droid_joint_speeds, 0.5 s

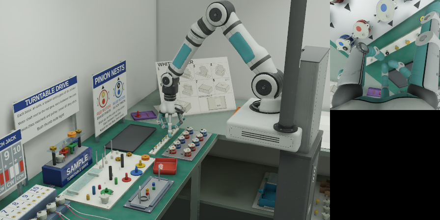R joints 5 35 114 0 32 -14, 538 -44 51, 0 0 -100, 99 15 0, 15, tips 0 -16 132, 108 -35 133, 9 13 132, -9 12 132, -113 -37 129. Torso joints 671. Camera -349 1736 885, 43 -83 -35, -89 -46 0

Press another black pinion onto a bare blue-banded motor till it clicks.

[-0.02, 0.14, -0.05, 0.00, -0.09, -0.07, 0.90, 0.000, 0.000, 0.000, 0.004, -0.001, -0.005, 0.000, 0.000, 0.000, 0.000, 0.000, 0.000, 0.000, 0.000, 0.000, 0.000]
